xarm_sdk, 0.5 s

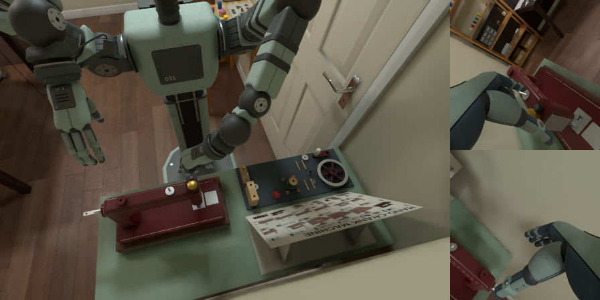R 438 -187 478, 0 0 -100, 100 0 0, 81, tips 13 -10 103, 18 89 104, 3 90 105, -11 90 102. L 443 -17 277, 3 -5 -100, 12 99 -5, 52, tips 12 5 104, 13 -82 106, 6 -37 63, -8 -34 55. Base. Camera 750 -7 849, -52 13 -85, 24 97 0
right.set_servo_cartesian([437.9, -186.9, 477.8, -179.9, -0.1, 90.0])
right.set_gripper_position(850)
right.move_thumb(12.5, -10.3, 103.3)
right.move_index(17.8, 89.0, 104.3)
right.move_middle(3.3, 89.6, 105.3)
right.move_ring(-10.5, 89.9, 102.2)
left.set_servo_cartesian([442.6, -17.3, 276.7, -177.2, 2.1, 173.0])
left.set_gripper_position(550)
left.move_thumb(11.9, 5.5, 103.7)
left.move_index(12.8, -82.0, 106.0)
left.move_middle(5.6, -36.6, 62.7)
left.move_ring(-8.4, -33.8, 55.1)
base.move(0.0, 0.0, 0.0)

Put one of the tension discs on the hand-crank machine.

right.set_servo_cartesian([437.2, -185.2, 478.4, -179.9, 0.0, 90.0])
left.set_servo_cartesian([418.5, 47.7, 258.2, -176.2, -0.3, 191.9])
left.set_gripper_position(374)
left.move_thumb(13.2, -2.1, 97.7)
left.move_index(12.9, -63.2, 91.6)
left.move_middle(5.6, -36.6, 62.6)
left.move_ring(-8.5, -34.5, 54.6)
base.move(0.0, 0.2, 0.0)
